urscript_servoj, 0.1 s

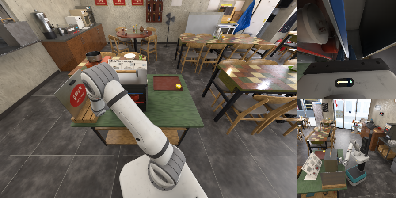R joints -28 42 110 -85 93 63, 585 29 211, 37 -93 1, -1 1 100, 12. Torso joints 479. Base. Head -25 45. Camera -2 115 713, 64 -30 -71, -42 -91 0
servoj([-0.4904, 0.7377, 1.9234, -1.4756, 1.6304, 1.0974])
rq_move(228)
set_torso([0.479])
set_base([0.000, 0.000, 0.0000])
set_head([-0.4375, 0.7842])

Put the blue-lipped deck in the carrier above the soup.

servoj([-0.4882, 0.7414, 1.9195, -1.4815, 1.6400, 1.1034])
rq_move(255)
set_head([-0.4353, 0.7852])
